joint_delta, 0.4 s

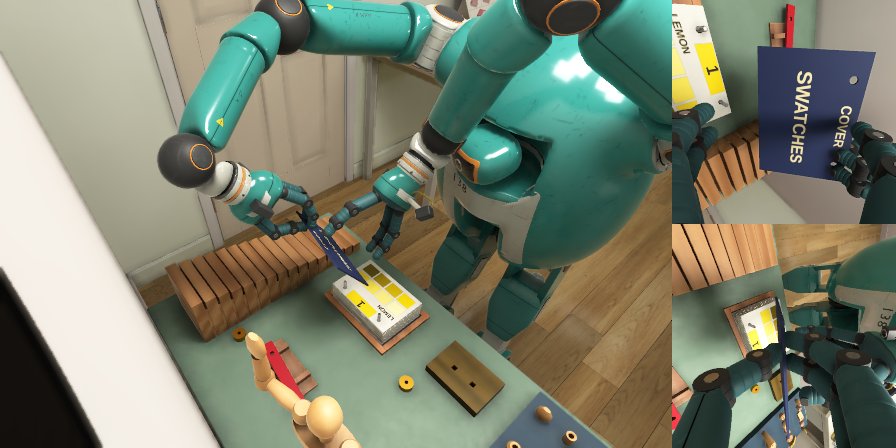R joints 113 43 -111 63 -31 100 42, 450 -141 990, -65 14 -75, -74 13 66, 0, tips 0 -8 144, 12 6 146, -12 6 146. L joints 147 11 -116 124 -121 62 148, 387 -79 955, 71 -11 -70, 69 -10 72, 121, tips 0 70 145, 12 -68 146, -12 -68 146. Torso joints 463. Base. Camera 728 307 1472, -45 -58 -68, -78 62 -1

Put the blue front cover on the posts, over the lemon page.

R506497486498510498492500t500523486i500482491m500479489 L464489493484431569504501t500501500i500500500m500499500
